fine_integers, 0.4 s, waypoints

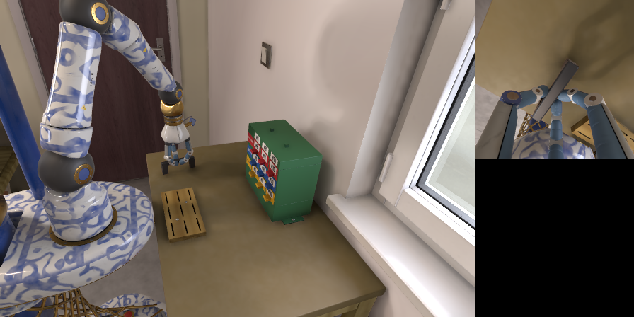R 335 244 47, 2 0 -100, 17 -99 0, 14, tips 0 -19 146, 9 9 143, -10 9 143. Base. Camera 242 -649 619, 28 80 -53, 95 -31 4
33475,24388,4746,-31297,-2674,-313,1432,0,-1948,14646,857,937,14307,-951,931,14304,0,0,0

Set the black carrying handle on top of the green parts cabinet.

35431,22649,11754,-30996,-4958,-128,0,0,-1164,14279,782,446,14162,-969,538,14223,-5,4,0
